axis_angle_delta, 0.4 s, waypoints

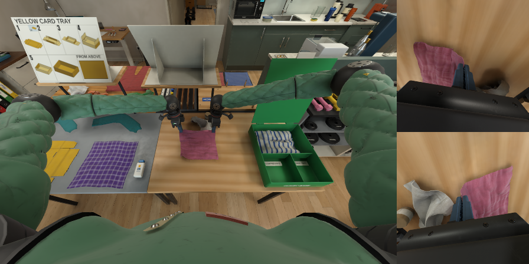R 679 -97 81, -15 5 -99, -99 1 15, 3. L 680 116 81, -14 -18 -97, 99 0 -14, 2. Base. Head 0 52. Camera 142 1 763, 61 0 -79, 0 -100 0

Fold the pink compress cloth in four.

right position: 0.4 0.0 -0.4; rotation: 0.14 -0.99 0.08 0.2; gripper: 0.6
left position: 0.4 0.0 -0.4; rotation: 0.03 -0.99 0.15 0.1; gripper: 0.4
base: 0.0 0.0 0.0
head: -0.1 -0.1
